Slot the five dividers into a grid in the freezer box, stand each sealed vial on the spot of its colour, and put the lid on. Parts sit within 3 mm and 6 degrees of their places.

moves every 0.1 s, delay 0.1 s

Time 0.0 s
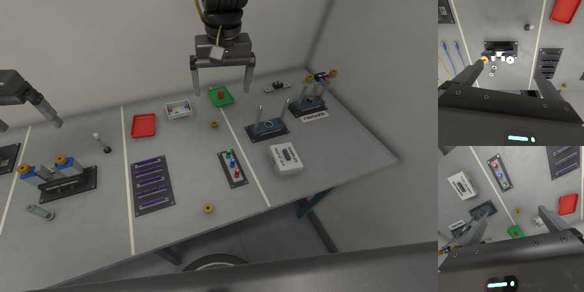C554 R501580353500600500401500489110e547483312 L391585328500600500599500511110e366498274 E494554

hold
B500500504
B500500514
B500500527
L498500499 B500500541
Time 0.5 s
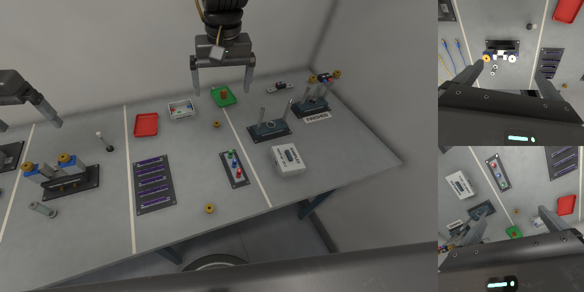C554 R501580353500600500401500489110e548483311 L391585328500600500599500511110e366498275 E494554

R497499499 B500500552
L498500498 B500500562
B500500569
R499500499 B500500573
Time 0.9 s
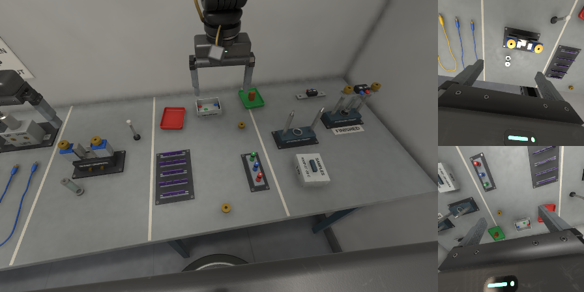C554 R500580353500600500401500489110e549483310 L391585327500600500599500511110e367498277 E494554

B500500576
L500500499 B500500574
B500500571
B500500566
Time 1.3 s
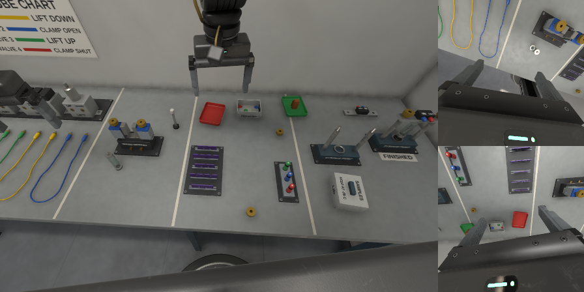C554 R500580353500600500401500489110e549483310 L391585327500600500599500511110e367498277 E494554

B500500558
R502500500 B500500547
B500500536
L502499501 B500500523
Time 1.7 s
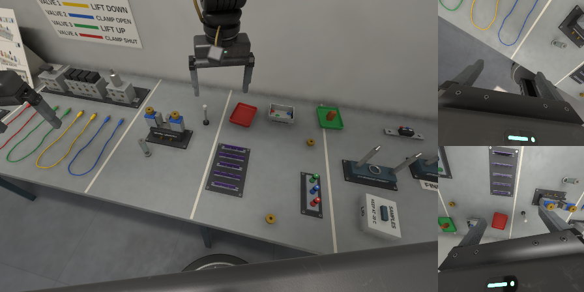C554 R500580353500600500401500489110e548483311 L391585327500600500599500511110e366498275 E494554

R502500501 B500500509
R503500501 L502500502
hold
hold
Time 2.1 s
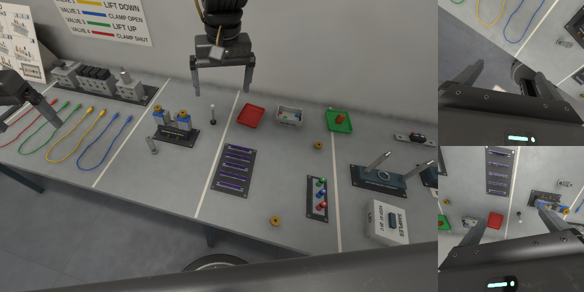C554 R501580353500600500401500489110e547483312 L391585328500600500599500511110e365498273 E494554

hold
hold
E492499
E468496
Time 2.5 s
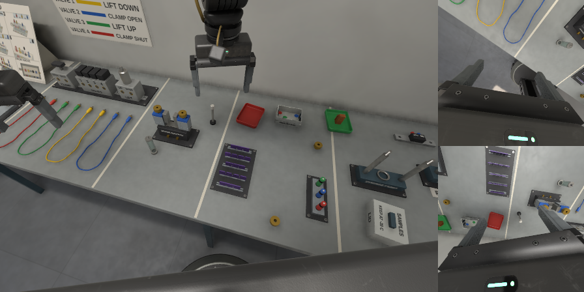C554 R501580353500600500401500489110e547483312 L391585328500600500599500511110e366498274 E494554

E436493
E407489
E394488
E400488
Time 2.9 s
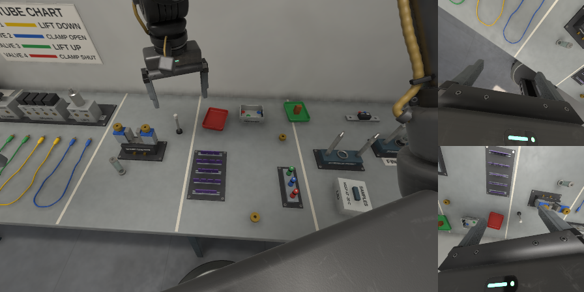C552 R468581348500600500407500463110e524484321 L370586295500600500593500537110e360499235 E478552

E426491
hold
hold
hold
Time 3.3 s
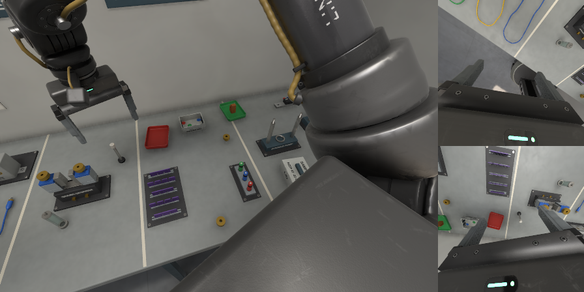C550 R435581333500600500423500437110e496485324 L357586252500600500577500563110e365500193 E461550

hold
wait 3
R500500500500510500460
R500500500500522500460
R500500500500534500460
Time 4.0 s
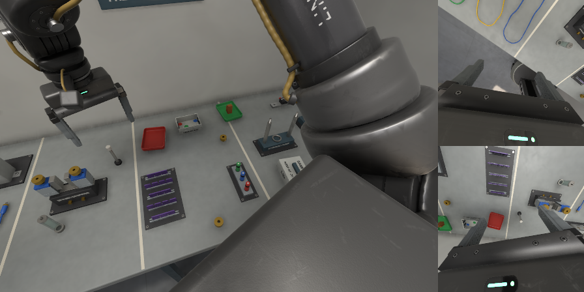C550 R434581332500600500420500439110e495485325 L357586250500600500577500564110e366500191 E460550

R501500500500542500460
R501500500500545500460
R500500500500546500460
R500500500500546500460
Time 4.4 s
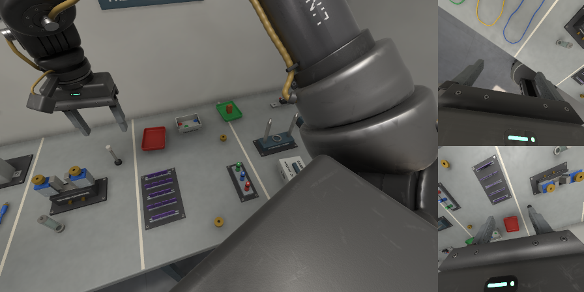C550 R434581332500600500400500492064e496487328 L357586250500600500577500564110e366500191 E460550

R500500500500545500466
R501500500500538500500
R501501500500529500500
R504507500500519500500
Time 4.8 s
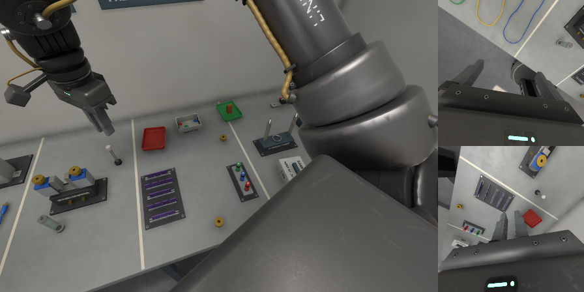C550 R434581332500600500414500551016e496491332 L357586250500600500577500564110e366500191 E460550

R508516500500512500500
R514527499500512500500
R518536499500514500500
R519538499500516500500e504519520
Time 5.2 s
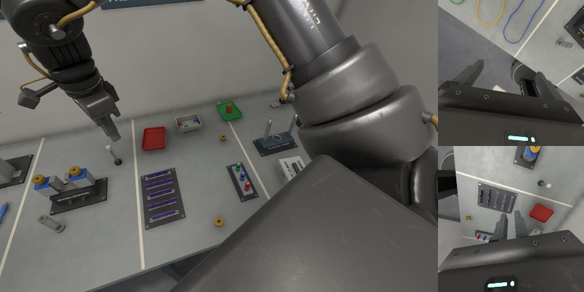C550 R437588332500600500429500570016e497495338 L357586250500600500577500564110e366500191 E460550

R518538499500518500500e503520518
R516535499500518500500e502521517
R515534499500517500500e501522516
R516539499500515500500e500525516
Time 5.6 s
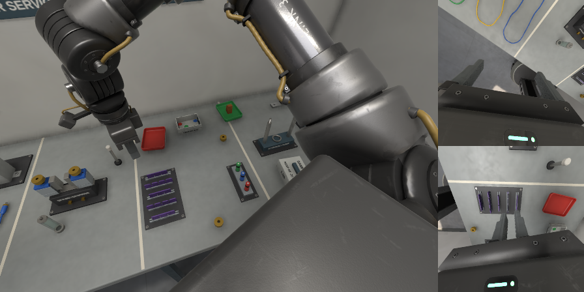C550 R444604332500600500448500586016e498504345 L357586250500600500577500564110e366500191 E460550

R517544499500512500500
R513542499500509500500
R507535500500507500500
R503524500500505500500
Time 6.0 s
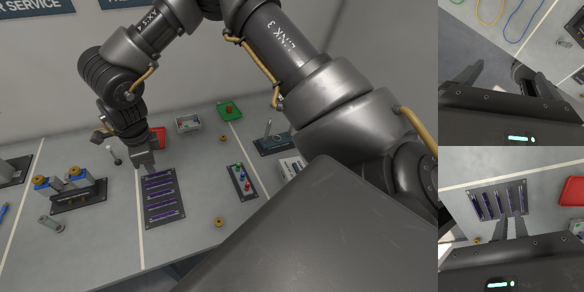C550 R450621331500600500465500594016e497515351 L357586250500600500577500564110e366500191 E460550

R501514500
R500506500
hold
hold
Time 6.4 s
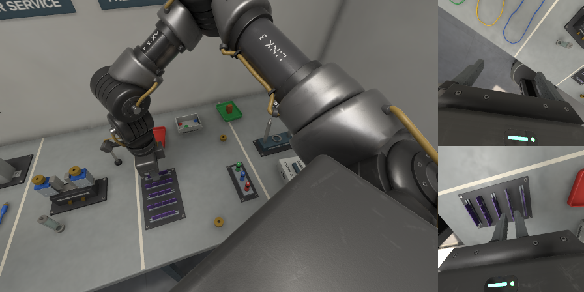C550 R451628331500600500469500595016e496521353 L357587250500600500577500564110e366500191 E460550

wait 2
R500506499
R500513499
R500520499500499500500
R500522499
